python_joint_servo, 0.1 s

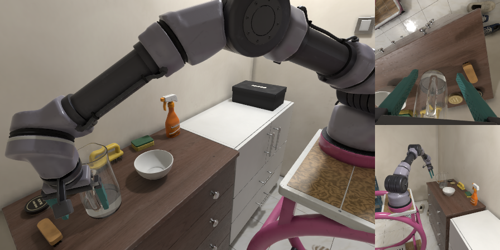R joints -61 61 -2 59 -36 71 78, 658 525 968, 24 -14 -96, 50 87 0, 80. Camera 221 615 1367, 62 -65 -45, -74 -67 -4
arm.servo_j([-1.062, 1.071, -0.038, 1.029, -0.627, 1.243, 1.367])
arm.gripper.move(0.080)

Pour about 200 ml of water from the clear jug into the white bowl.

arm.servo_j([-1.148, 1.086, -0.122, 1.049, -0.700, 1.247, 1.461])
